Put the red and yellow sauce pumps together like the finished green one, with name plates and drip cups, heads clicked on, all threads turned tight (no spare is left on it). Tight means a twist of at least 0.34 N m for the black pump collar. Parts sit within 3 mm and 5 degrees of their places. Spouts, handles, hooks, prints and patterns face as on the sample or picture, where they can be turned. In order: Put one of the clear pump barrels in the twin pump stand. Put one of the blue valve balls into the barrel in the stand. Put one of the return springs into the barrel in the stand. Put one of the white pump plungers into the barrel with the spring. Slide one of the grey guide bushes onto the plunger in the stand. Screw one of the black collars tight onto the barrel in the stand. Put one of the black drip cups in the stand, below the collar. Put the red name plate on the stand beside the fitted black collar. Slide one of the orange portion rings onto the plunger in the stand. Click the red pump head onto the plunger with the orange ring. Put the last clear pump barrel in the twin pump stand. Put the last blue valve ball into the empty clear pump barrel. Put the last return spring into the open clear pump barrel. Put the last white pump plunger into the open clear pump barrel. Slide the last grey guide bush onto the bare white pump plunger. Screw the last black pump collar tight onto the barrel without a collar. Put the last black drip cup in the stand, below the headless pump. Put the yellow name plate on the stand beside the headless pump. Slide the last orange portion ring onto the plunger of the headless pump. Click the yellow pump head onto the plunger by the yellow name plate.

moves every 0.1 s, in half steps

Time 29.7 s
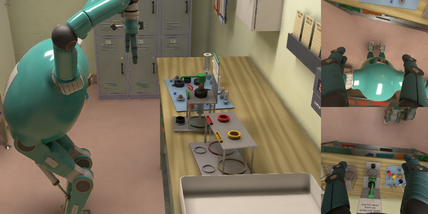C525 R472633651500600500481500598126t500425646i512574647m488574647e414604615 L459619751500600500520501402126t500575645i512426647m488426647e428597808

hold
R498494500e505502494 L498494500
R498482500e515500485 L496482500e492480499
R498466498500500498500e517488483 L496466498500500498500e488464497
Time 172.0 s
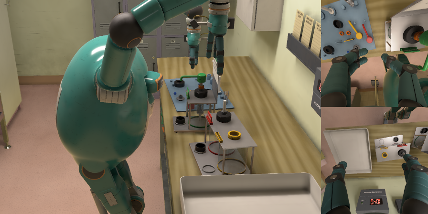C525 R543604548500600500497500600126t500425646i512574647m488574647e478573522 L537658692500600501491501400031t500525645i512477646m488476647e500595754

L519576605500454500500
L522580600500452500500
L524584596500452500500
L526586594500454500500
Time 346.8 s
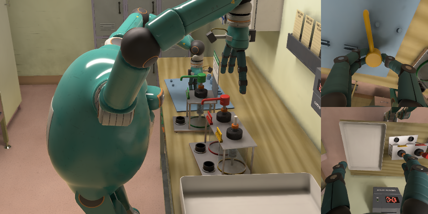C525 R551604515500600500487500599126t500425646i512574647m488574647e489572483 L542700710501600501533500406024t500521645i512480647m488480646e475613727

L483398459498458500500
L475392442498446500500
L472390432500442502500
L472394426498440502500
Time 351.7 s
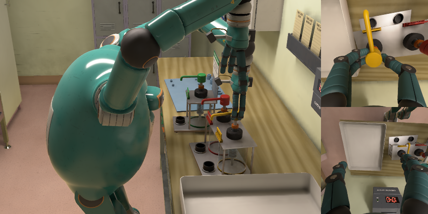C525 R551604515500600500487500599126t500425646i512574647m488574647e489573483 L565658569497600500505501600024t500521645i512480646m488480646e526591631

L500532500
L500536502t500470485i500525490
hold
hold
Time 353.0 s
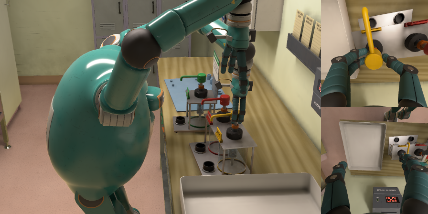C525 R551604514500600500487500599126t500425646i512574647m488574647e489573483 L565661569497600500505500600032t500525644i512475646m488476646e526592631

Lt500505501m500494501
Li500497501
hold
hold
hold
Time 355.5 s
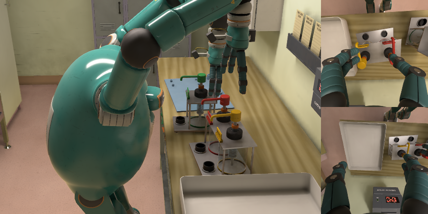C525 R551604514500600500487500599126t500425646i512574647m488574647e489573483 L546639582496600500505500600070t500544645i512457647m488457646e516573649

done
